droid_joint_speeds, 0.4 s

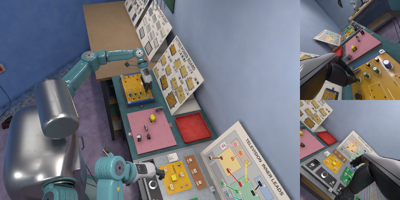R joints 137 65 -73 130 98 -102 65, 404 -252 1120, 0 0 -100, 100 0 0, 96, tips 15 -12 123, 21 106 124, 4 106 125. L joints 105 58 -88 66 126 -78 -70, 583 357 922, 1 -4 -100, -26 96 -4, 0, tips 15 -38 125, 16 -55 126, 6 -44 74. Torso joints 194. Base. Camera 318 -536 1916, 20 61 -76, 96 -28 3

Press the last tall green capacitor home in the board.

[0.00, 0.00, 0.00, 0.00, 0.00, 0.00, 0.00, 0.00, 0.000, 0.000, 0.000, 0.000, 0.000, 0.000, 0.000, 0.000, 0.000, -0.05, 0.00, 0.00, 0.00, 0.00, 0.04, -0.03, 1.00, 0.003, -0.022, -0.007, 0.006, 0.024, -0.008, 0.000, 0.000, -0.008, 0.000, 0.000, 0.000, 0.000]
